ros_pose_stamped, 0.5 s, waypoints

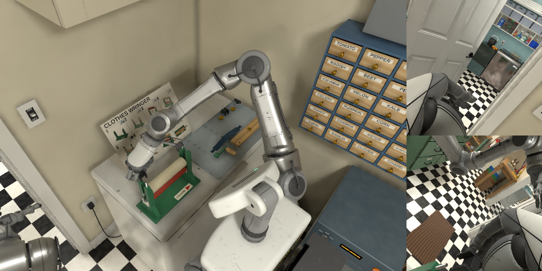R 500 64 285, 25 2 -97, -12 99 -1, 23, tips 16 32 134, 25 71 135, 7 71 135, -11 46 60. L 605 423 376, 62 -65 -44, -69 -72 7, 104, tips 9 10 133, 25 -112 135, 6 -113 135, -11 -113 131. Base. Camera -74 335 1124, 47 -49 -73, -71 -70 1
right_pose: {position: {x: 0.5001, y: 0.0642, z: 0.2847}, orientation: {x: -0.060, y: 0.990, z: 0.004, w: 0.128}}
right_gripper: {position: 0.0228}
right_thumb: {thumb_x: 0.0156, thumb_y: 0.0322, thumb_z: 0.1339}
right_index: {index_x: 0.0254, index_y: 0.0713, index_z: 0.1352}
right_middle: {middle_x: 0.0073, middle_y: 0.0711, middle_z: 0.1350}
right_ring: {ring_x: -0.0107, ring_y: 0.0461, ring_z: 0.0604}
left_pose: {position: {x: 0.6048, y: 0.4232, z: 0.3757}, orientation: {x: 0.793, y: -0.300, z: 0.479, w: 0.226}}
left_gripper: {position: 0.1037}
left_thumb: {thumb_x: 0.0088, thumb_y: 0.0099, thumb_z: 0.1331}
left_index: {index_x: 0.0249, index_y: -0.1124, index_z: 0.1349}
left_middle: {middle_x: 0.0065, middle_y: -0.1126, middle_z: 0.1353}
left_ring: {ring_x: -0.0114, ring_y: -0.1132, ring_z: 0.1313}
base: {forward: 0.0000, left: 0.0000, turn_left: 0.000}

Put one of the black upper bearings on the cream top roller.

right_pose: {position: {x: 0.5011, y: 0.0659, z: 0.2759}, orientation: {x: -0.029, y: 0.991, z: 0.002, w: 0.131}}
right_gripper: {position: 0.0080}
right_thumb: {thumb_x: 0.0176, thumb_y: 0.0691, thumb_z: 0.1179}
right_index: {index_x: 0.0234, index_y: 0.0523, index_z: 0.1282}
right_middle: {middle_x: 0.0060, middle_y: 0.0520, middle_z: 0.1269}
right_ring: {ring_x: -0.0107, ring_y: 0.0461, ring_z: 0.0603}
left_pose: {position: {x: 0.6055, y: 0.4217, z: 0.3758}, orientation: {x: 0.793, y: -0.301, z: 0.479, w: 0.226}}
left_middle: {middle_x: 0.0065, middle_y: -0.1125, middle_z: 0.1353}
base: {forward: 0.0001, left: -0.0001, turn_left: 0.000}
